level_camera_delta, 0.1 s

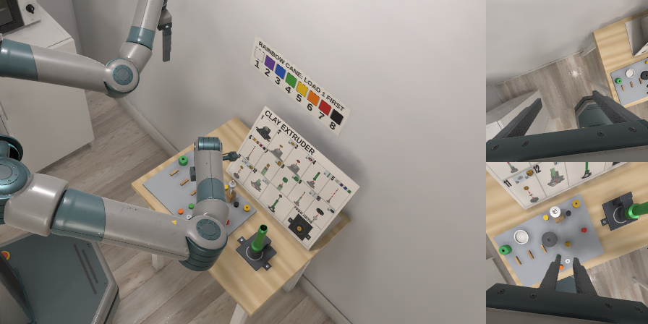R 41 1310 780, 0 100 -1, 21 0 -98, 30. L -152 1124 1270, 0 100 0, 52 0 -85, 128. Base. Camera 1434, 11 81 58, 99 -13 0

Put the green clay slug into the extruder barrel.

R473550518501500500500 L500500500500500500500
